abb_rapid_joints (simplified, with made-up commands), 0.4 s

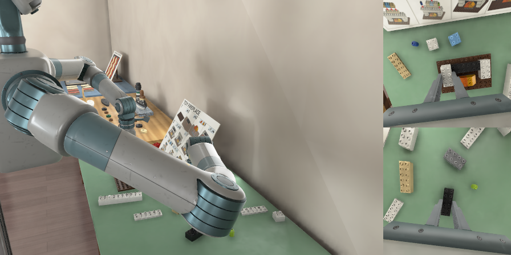R joints 58 51 -79 121 -115 87 55, 479 -254 39, 0 0 -100, 23 -97 0, 29. L joints 81 54 -111 128 67 -71 68, 438 268 48, 0 0 -100, -17 -99 0, 30. Torso joints 724. Base. Camera 19 -995 675, 47 81 -34, 86 -50 0
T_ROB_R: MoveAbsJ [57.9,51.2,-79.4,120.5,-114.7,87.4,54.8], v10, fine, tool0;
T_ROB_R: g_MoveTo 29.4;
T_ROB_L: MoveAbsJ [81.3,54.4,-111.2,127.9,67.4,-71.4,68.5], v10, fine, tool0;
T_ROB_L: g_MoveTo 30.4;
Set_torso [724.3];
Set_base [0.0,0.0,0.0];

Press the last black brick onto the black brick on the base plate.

T_ROB_R: MoveAbsJ [57.0,51.0,-79.7,119.8,-115.7,86.6,54.5], v30, fine, tool0;
T_ROB_L: MoveAbsJ [81.3,54.4,-111.1,127.8,67.6,-71.4,68.3], v10, fine, tool0;
T_ROB_L: g_MoveTo 20.6;
Set_base [-0.1,0.0,0.0];
